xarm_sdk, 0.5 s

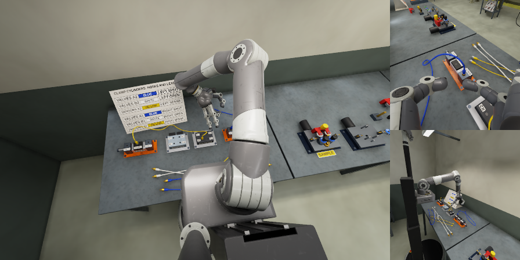R 530 -80 197, -36 -75 -56, -87 48 -8, 28, tips 0 -27 158, 30 123 159, 0 25 160, -30 125 157. Base. Head -7 62. Camera 4 149 978, 47 -6 -88, -13 -99 0
arm.set_servo_cartesian([529.7, -79.6, 197.0, -171.6, -55.5, -125.9])
arm.set_gripper_position(155)
arm.move_thumb(0.0, -26.5, 157.9)
arm.move_index(30.3, 123.1, 158.5)
arm.move_middle(0.0, 24.6, 159.9)
arm.move_ring(-30.3, 124.5, 157.2)
base.move(0.0, 0.0, 0.0)
head.move(-7.3, 62.0)

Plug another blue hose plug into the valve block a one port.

arm.set_servo_cartesian([641.1, -51.2, 182.3, -178.0, -20.6, -123.2])
arm.set_gripper_position(153)
arm.move_thumb(0.0, -27.1, 158.0)
arm.move_index(30.3, 125.7, 156.0)
arm.move_ring(-30.3, 123.8, 157.8)
head.move(-7.5, 61.9)
